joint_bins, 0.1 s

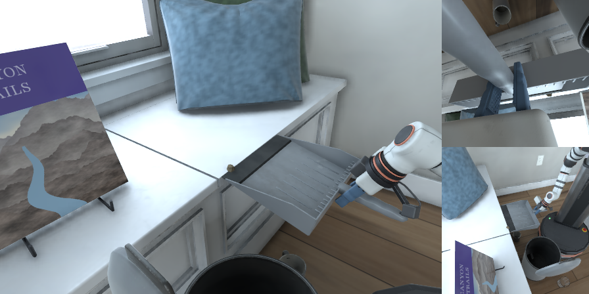R joints -46 9 78 -55 -24 106, 128 -328 475, 33 -39 -86, 76 65 0, 24. Torso joints 645. Camera 471 133 925, -13 -86 -50, -98 17 -5

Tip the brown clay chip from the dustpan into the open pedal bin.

127 128 130 130 127 126 0 128
